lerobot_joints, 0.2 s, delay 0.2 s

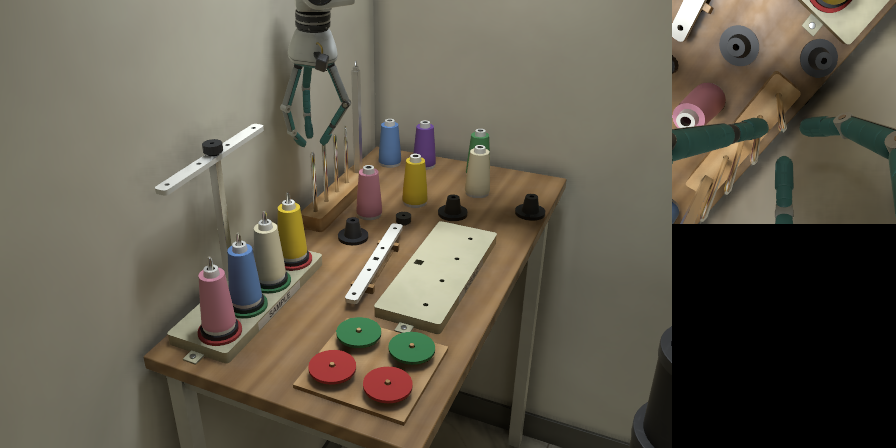R joints 80 30 -86 70 79 -82 25, 725 -215 186, 7 1 -100, 96 26 7, 30, tips 0 -21 199, 19 11 199, -18 11 200. Torso joints 461. Base. Camera -1 799 714, 48 -72 -50, -84 -54 -4
{"j1.pos": 79.6, "j2.pos": 29.7, "j3.pos": -85.9, "j4.pos": 69.6, "j5.pos": 79.3, "j6.pos": -82.3, "j7.pos": 24.8, "grip.pos": 17, "thumb_x.pos": 0.0, "thumb_y.pos": -21.4, "thumb_z.pos": 199.4, "index_x.pos": 18.7, "index_y.pos": 10.8, "index_z.pos": 199.4, "middle_x.pos": -18.4, "middle_y.pos": 10.8, "middle_z.pos": 199.7, "t1.pos": 460.9, "forward.pos": 0.0, "left.pos": 0.0, "turn_left.pos": 0.0}

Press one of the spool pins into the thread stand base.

{"j1.pos": 76.1, "j2.pos": 27.9, "j3.pos": -87.3, "j4.pos": 65.6, "j5.pos": 77.8, "j6.pos": -77.9, "j7.pos": 23.3, "grip.pos": 17, "thumb_x.pos": 0.0, "thumb_y.pos": -21.4, "thumb_z.pos": 199.6, "index_x.pos": 18.6, "index_y.pos": 11.1, "index_z.pos": 199.8, "middle_x.pos": -18.6, "middle_y.pos": 11.1, "middle_z.pos": 199.8, "t1.pos": 460.7, "forward.pos": 0.0, "left.pos": -0.1, "turn_left.pos": 0.0}
